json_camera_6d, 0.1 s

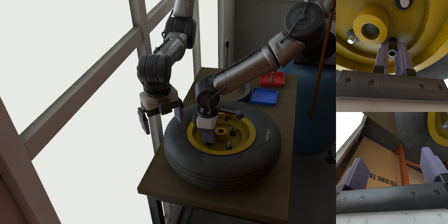R -16 27 939, 10 80 59, 90 -32 29, 94. L 136 83 1092, 10 80 59, -30 59 -75, 16. Camera 837, -10 -80 -59
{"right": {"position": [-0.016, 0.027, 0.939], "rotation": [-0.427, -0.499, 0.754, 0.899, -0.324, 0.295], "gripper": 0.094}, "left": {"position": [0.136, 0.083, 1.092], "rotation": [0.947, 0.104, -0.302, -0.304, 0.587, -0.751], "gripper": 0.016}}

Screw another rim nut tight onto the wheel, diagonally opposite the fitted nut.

{"right": {"position": [-0.016, 0.028, 0.939], "rotation": [-0.428, -0.500, 0.753, 0.898, -0.325, 0.295], "gripper": 0.094}, "left": {"position": [0.137, 0.082, 1.093], "rotation": [0.655, 0.391, -0.646, -0.749, 0.449, -0.488], "gripper": 0.000}}
